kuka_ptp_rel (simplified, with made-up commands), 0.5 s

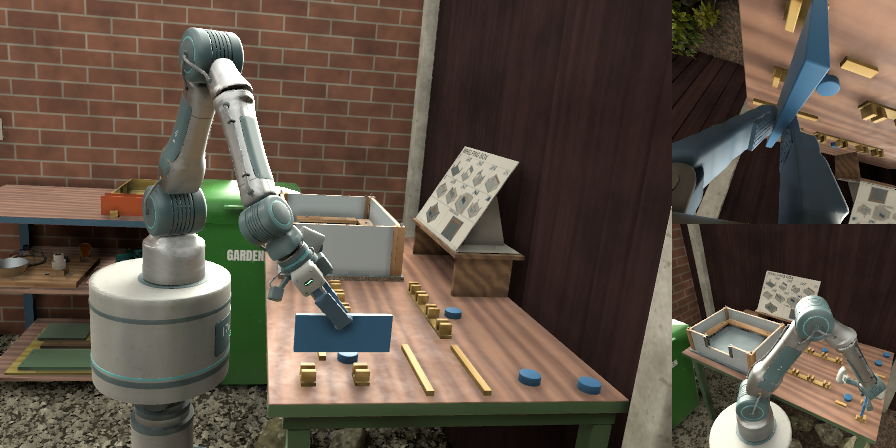R joints 51 23 123 72 36 -122, 463 -311 884, 62 12 -78, -18 98 0, 10. Torso joints 81. Base. Camera 459 -1329 1312, -2 97 -23, 100 4 7

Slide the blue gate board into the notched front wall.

PTP_REL {A1 -7.11, A2 -10.26, A3 5.22, A4 -10.10, A5 2.52, A6 9.29}
GRIP(0.3)
